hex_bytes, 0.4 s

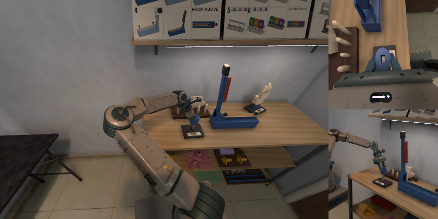R 202 577 561, 55 83 5, 10 0 -100, 37. Base. Camera 704, 0 66 75, 100 0 0

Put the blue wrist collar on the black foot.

6AE7FC9FC800800800FEE800800800
